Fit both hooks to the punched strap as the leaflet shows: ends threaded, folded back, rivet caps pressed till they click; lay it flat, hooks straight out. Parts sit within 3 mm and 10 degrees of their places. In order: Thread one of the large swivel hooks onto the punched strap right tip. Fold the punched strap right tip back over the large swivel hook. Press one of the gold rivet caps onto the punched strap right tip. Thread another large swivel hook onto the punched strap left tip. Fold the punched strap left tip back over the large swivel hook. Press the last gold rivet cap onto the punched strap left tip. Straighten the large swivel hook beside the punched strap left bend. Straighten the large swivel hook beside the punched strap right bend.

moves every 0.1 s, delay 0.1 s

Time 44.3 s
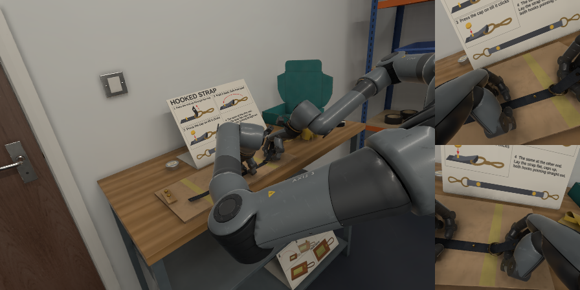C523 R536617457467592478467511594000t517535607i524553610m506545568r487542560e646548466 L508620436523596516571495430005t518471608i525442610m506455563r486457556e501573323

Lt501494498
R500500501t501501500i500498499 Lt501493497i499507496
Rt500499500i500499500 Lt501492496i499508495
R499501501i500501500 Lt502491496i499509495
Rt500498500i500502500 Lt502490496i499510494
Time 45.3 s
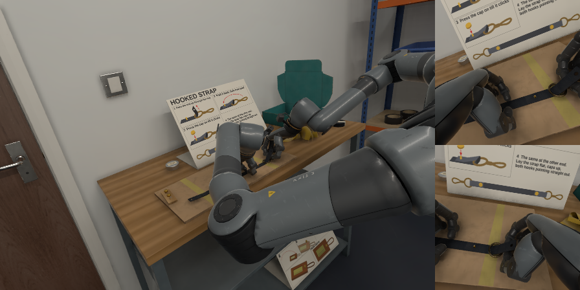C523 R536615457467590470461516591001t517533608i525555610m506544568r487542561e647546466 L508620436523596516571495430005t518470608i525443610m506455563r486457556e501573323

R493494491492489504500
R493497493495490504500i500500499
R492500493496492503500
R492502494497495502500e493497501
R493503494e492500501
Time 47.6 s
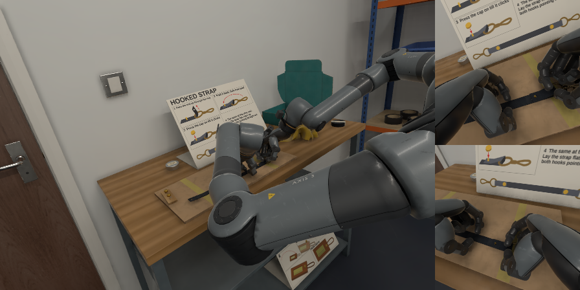C523 R530615450470582451443525578000t517535608i525557609m506543573r487541565e646546466 L508620436523596516571495430007t518472607i525442609m506455563r486457556e501574323

Lt500506501i501490500m500501505r500501505
Li501491500m500502507r500502506
Lt499501500m500501507r500502506
Lt499497500i500499500m500500507r500501506
Lt500497499i500504499m500499503r500500503
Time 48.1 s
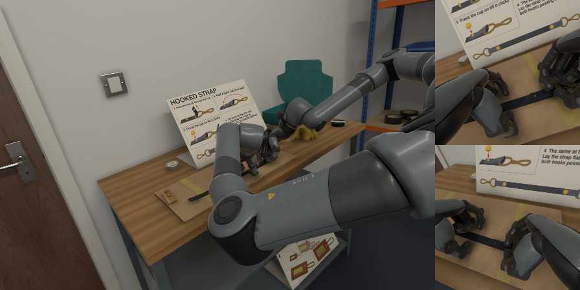C523 R530615450470582451443525578000t517535608i525557609m506543573r487541565e646546466 L508620436523596516571495430018t518478608i526430609m506457571r487460563e501574323

Lt500496499i499506498m500500498r500499498
Lr500500497
Lt500496499i499504499m500500497r500500497
Lt501496499i500504499m500500497r500500497
Lt500501501i500497502m500500504r500500504
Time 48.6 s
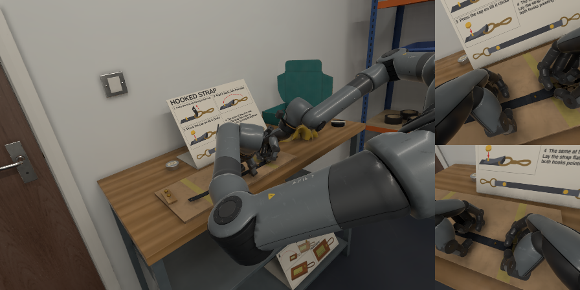C523 R530615450470582451443525578000t517535608i525557609m506543573r487541565e646546466 L508620436523596516571495430010t518473606i526436607m506456571r487460563e501574323

Ri500501500
L500499500
L500494499
L498488498502498501500
L490483495505495502500
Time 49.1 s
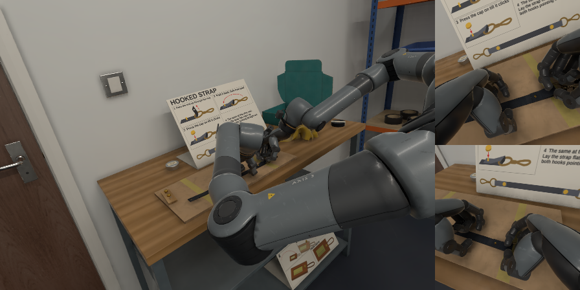C523 R530615451470582451443525578000t517535608i525557609m506543573r487541565e646546466 L508619436523596516571495430012t518473607i526434609m506457575r487460567e501574323

L483482491508492503500
L478484489510489504500
L476487487511488505500
L474490486512487504500
L473492486511486504500
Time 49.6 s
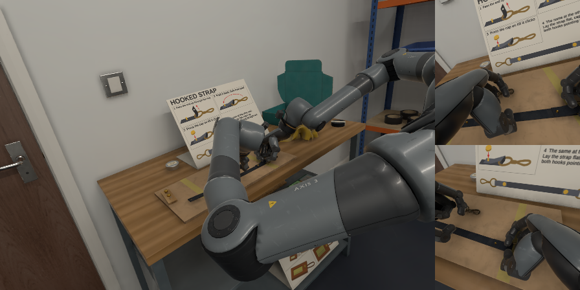C523 R530615450470582451443525578000t517535608i525557609m506543573r487541565e646546466 L499610432513593534581510443012t518474607i526434609m506456575r487460567e499572314

L471493486510485503500e504507481
Ri500500501 L469494485509485502500
L467496484507484501500
L465497483505483499500
L465499483503483497500
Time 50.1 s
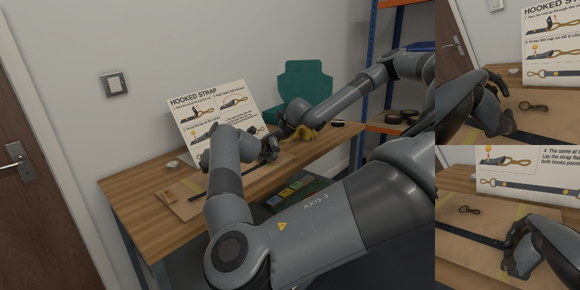C523 R530615450470582451443525578000t517535608i525557609m506543573r487541565e646546466 L482606425496586551593522470012t517474607i526434609m506456575r487460567e500574304

R500501500 L466501483501483495500
L467502484498484493500
L469503485496485492500
L471504486495486491500e498499510
L472504487494486490500e498499513
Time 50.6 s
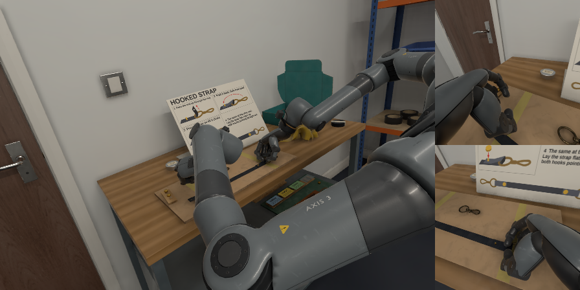C523 R530615451470582451443525578000t517535608i525557609m506543573r487541565e646546466 L463607415489587549599513500012t517474607i526434609m506456575r487460567e500573303

L474506488493486490500
Ri500501500 L475506489493487490500
L480507491494490492500
L486505493495493494500
L494503496
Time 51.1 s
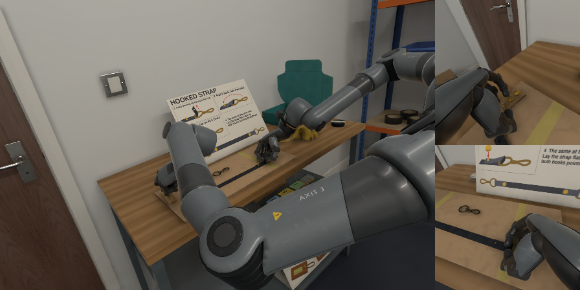C523 R530615451470582451443525578000t517535608i525557609m506543573r487541565e646546466 L449610408494593536597497524012t517474607i526434609m506456575r487460567e499572311

Ri500502501 L498501499
hold
hold
L500500500
hold
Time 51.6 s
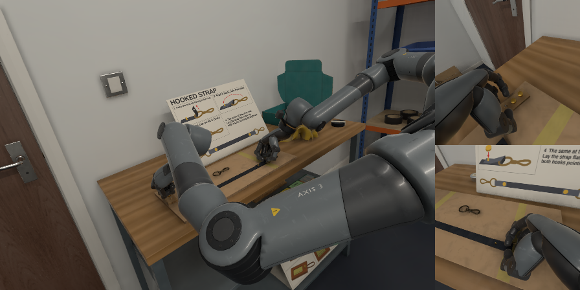C523 R530615450470582451443525578000t517535608i525557609m506543573r487541565e646546466 L448611407496594534596495526012t517474607i526434609m506456575r487460567e499571312

Ri500501501
L499500500
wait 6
Ri500500501 L499502501
R500500500 L494508505
L488513508500499499500
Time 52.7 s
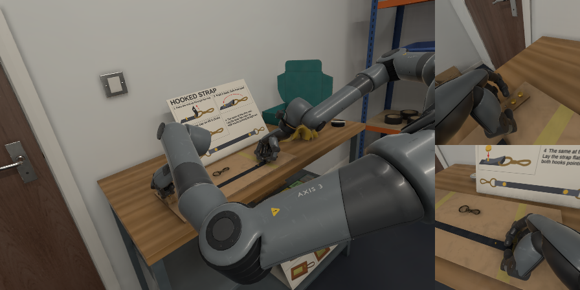C523 R530615450470582451443525578000t517535608i525557609m506543573r487541565e646546466 L447611407496594534596495526012t517474607i526434609m506456575r487460567e499571312

R500500500 L488513505e499497507
L492511500e498495500
L496507498
L499504499
Ri500501500
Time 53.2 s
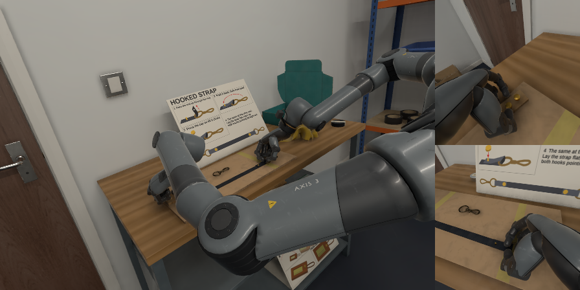C523 R530615450470582451443525578000t517535608i525557610m506543573r487541565e646546466 L443617409496594534596494527012t517474607i526434609m506456575r487460567e498570315

hold
hold
Lt500497500i500503500
Lt500495500i500505500
Li500505500
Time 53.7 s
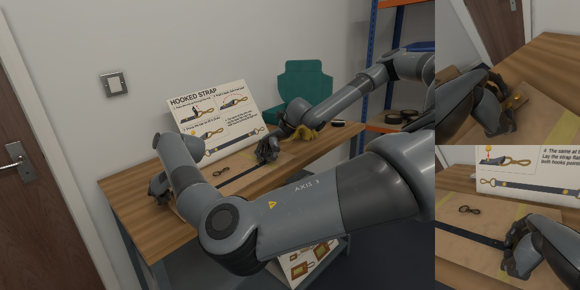C523 R530615450470582451443525578000t517535608i525557609m506543573r487541565e646546466 L443618409496594534596494527010t518472607i526435609m506456575r487460567e498571315

Li500505500
Li500505500
Lt500499500i500505500
Lt500498500i500505500
Ri500500499 Lt500497500i500505500
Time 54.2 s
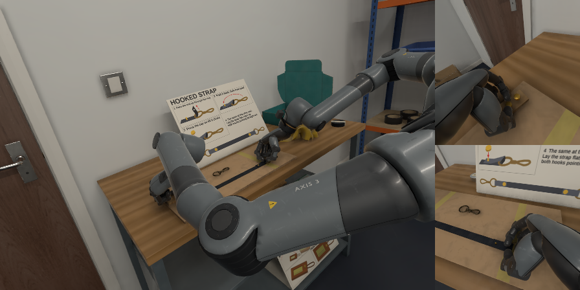C523 R530615450470582451443525578000t517535608i525557609m506543573r487541565e646546466 L443618409496594534596494527002t518468607i525443609m506456575r487460567e498571315

Lt500501500i500501500
Lt500498499i500502498m500500499r500500499
Lt500497498i500503497m500500497r500500497
hold
Ri500500501 Lt501495499i500504498m500500497r500500497
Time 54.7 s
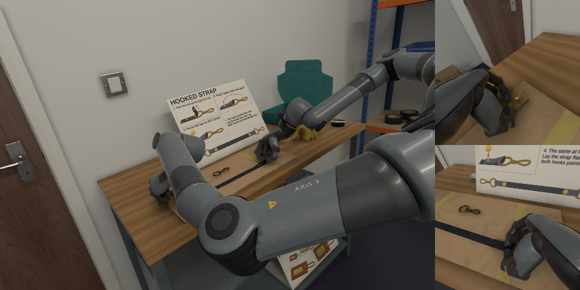C523 R530615451470582451443525578000t517535608i525557608m506543573r487541565e646546466 L443618409496594534596494527001t517468607i525445609m506456573r487460565e498571315

Lm500500497r500500497
Lm500500497r500500497
Li500505498m500500497r500500497
Lt501497499m500500497r500500497
L501498500500501500500t501498499i500503498r500499498
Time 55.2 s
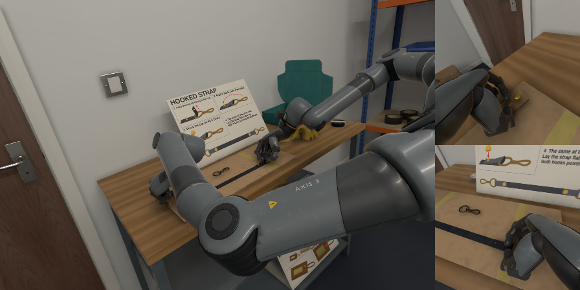C523 R530615450470582451443525578000t517535608i525557609m506543573r487541565e646546466 L443617409496594534596494527000t517467608i525445609m506456568r487460560e498571315

L503493501501502501500r500499500
L509489504503504503500t500498499m500500501r500499501
L518487508505508506500r500500502
L524489510506512508500i500503499
L528492511506514509500
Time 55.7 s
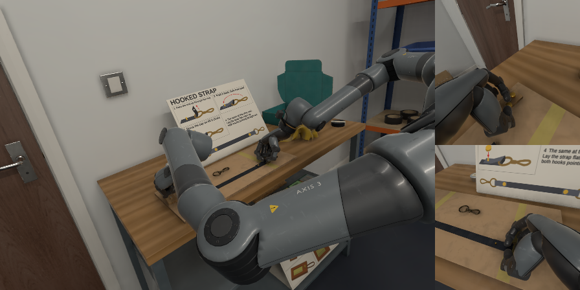C523 R530615450470582451443525578000t517535608i525557609m506543573r487541565e646546466 L448613412494592539598499518000t517468608i525445609m506456568r487459560e498570312

L529493512507514509500
L530494514506514508500
L531495514505515508500
L533496515505516508500
L534497515504516507500
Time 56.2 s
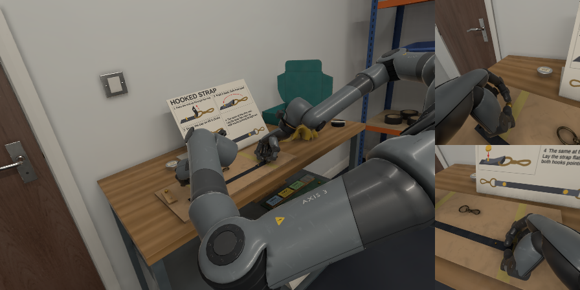C523 R530615451470582451443525578000t517535608i525557609m506543573r487541565e646546466 L465609420493586551599514490000t517468607i525445609m506456568r487459561e499571304

L535498515502517505500e502503498
L536499516500517504500e501503501
L537499517498517502500e499500505
L536500517496517501500
L535501516495517500500
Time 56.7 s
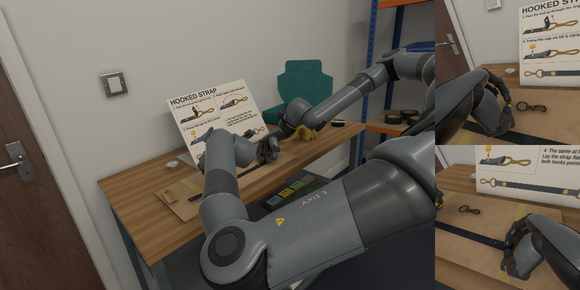C523 R530615450470582451443525578000t517535608i525557609m506543573r487541565e646546466 L485609428503585552589521460000t517468607i525445610m506456568r487459561e500572304

L534502515494517498500
L533503515492516497500t501496499i500504498r500500499
L531504515491515497500i500504497m500500499
L530504514490515496500m500499498r500499498
L529505513490514496500t501495498i500505497r500499498
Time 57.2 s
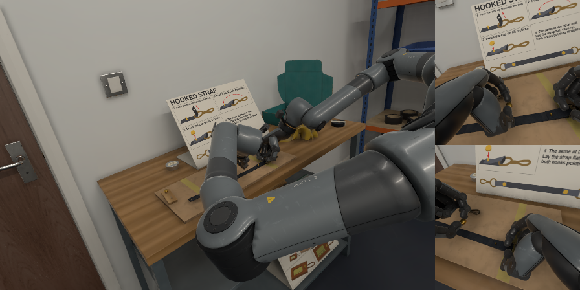C523 R530615450470582451443525578000t517535608i525557609m506543573r487541565e646546466 L503611436520591536574510433000t517468608i525445609m506456567r487459560e498570313

L528506513489514496500m500499498r500499498
L524506512490512496500m500500498
L519505509493509497500m500500499
L511504505496505498500t501497499i500503499m500501501r500500501
Ri500501500 L504502501m500501503r500501502
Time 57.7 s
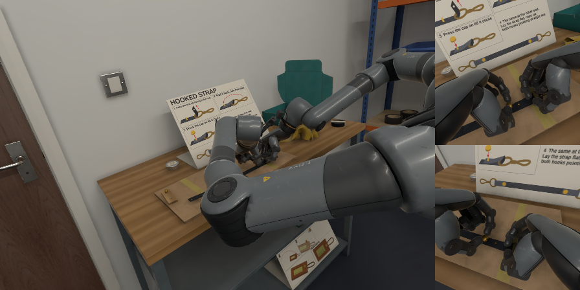C523 R530615451470582451443525578000t517535608i525557609m506543573r487541565e646546466 L516614442532594515559493419001t517468608i525445609m506455565r487458558e499568327

Li500503498
Lm500500502r500501502
hold
hold
hold
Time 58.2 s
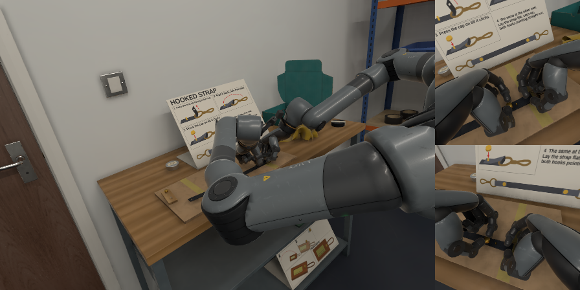C523 R530615450470582451443525578000t517535608i525558609m506543573r487541565e646546466 L517614442532594514558492419000t517468608i525445609m506456568r487459561e499568328

hold
L500502503
L501504507
L504504507
Ri500499500 L506503506
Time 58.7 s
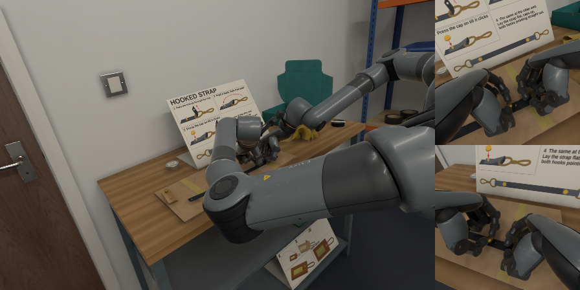C523 R530615450470582451443525578000t517535608i525558609m506543573r487541565e646546466 L517615443532594514558492419000t517468608i525445609m506456568r487459561e500568329

L505503504
L503504502
L502504500e503506500
L501504500e502505499
L500503500
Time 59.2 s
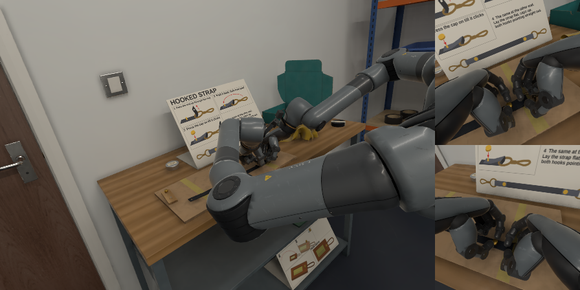C523 R530615451470582451443525578000t517535608i525557609m506543573r487541565e646545466 L519617445532594514558492419000t518468608i525445609m506456568r487459561e501570331

L499502500
hold
hold
Ri500501501
L500501500t501496498i500504498m500500501
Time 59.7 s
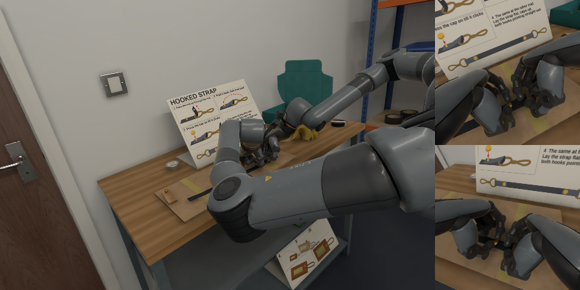C523 R530615450470582451443525578000t517535608i525557609m506543573r487541565e646546466 L519618445532594514558492419000t518468608i525445609m506456568r487459561e501570331

L500503500t501494497i500506497m500500499r500499499
Ri500501500 L500505500m500500498r500499498
L500506500t501493497m500500497r500499497
L500507499t501491497i499507496m500500497
Li499509495m500499498r500499498
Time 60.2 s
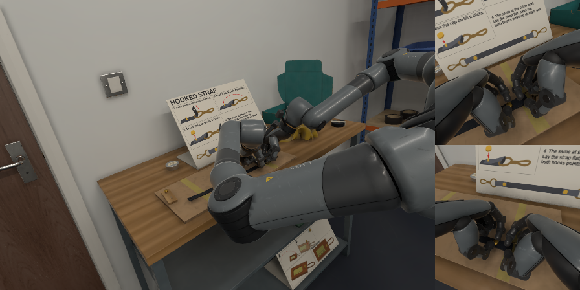C523 R530615450470582451443525578000t517535608i525558609m506543573r487541565e646546466 L519618445532593515558493419001t518468607i525445609m506456566r487458558e501571331

Lt501489496
Ri500499500 Lt501488496i499511494m500499499
L500506500t502487495i499512493
Rt500498500i500502500 Lt501490496i499510494
Rt500492500i501508500m500500501r500500501 L500505500t501496499i500504498
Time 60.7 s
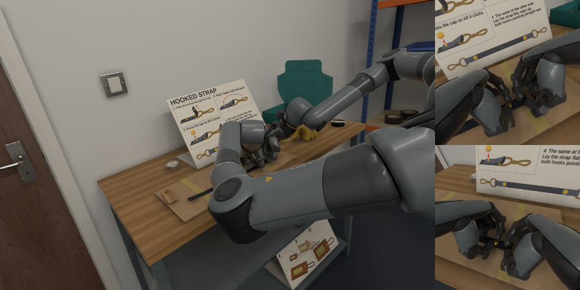C523 R530615450470582451443525578000t517535608i525557609m506543573r487541565e646546466 L519619445532594515558493419001t518467607i525445609m506455564r486457557e501571331

Rt500487501i501513500 L500504500t500501500i500499500
Rt500489501i501513500
Ri501510499 L500503499t500502500i500497500
Rt500498499m500500501 L500499499t500503500i500497500
R500499500t500499499i500499500 L500493500t500507502i501493500m500501502r500501501
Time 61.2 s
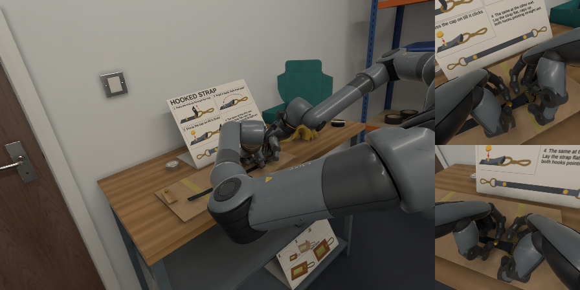C523 R530615450470582451443525578019t517522609i526573609m506543574r487541566e646546466 L519619445532594514558492419003t518469607i525443609m506455564r486457557e501571331

R500495500 L499484498500501500500t499511501i501487500m500501505r500501505
R500489498 L497478494499501501500t500513501i502484500m500500506r500501505
R501484492503502499500 L492474487498502502500t500515506i502483503m500500506r500501505
R502482485507505497500 L488473479496504503500t499516512i501483510m500500506r500501505
R503485479511508495500 L484481472494505503500t500511511i501491509r500501504
